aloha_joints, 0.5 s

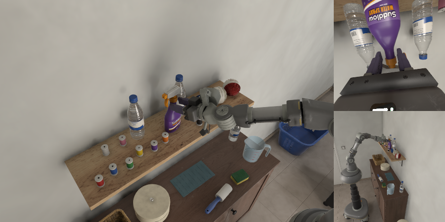R joints -6 26 24 89 67 -22 -70, 706 241 1484, 94 17 -29, -17 98 0, 42. Torso joints 350. Camera 169 714 2111, 58 -45 -68, -62 -79 0
[-0.111, 0.457, 0.417, 1.557, 1.165, -0.382, -1.223, 0.45, 0.350]

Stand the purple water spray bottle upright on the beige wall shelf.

[-0.085, 0.198, 0.434, 1.827, 1.183, -0.374, -1.137, 0.45, 0.350]
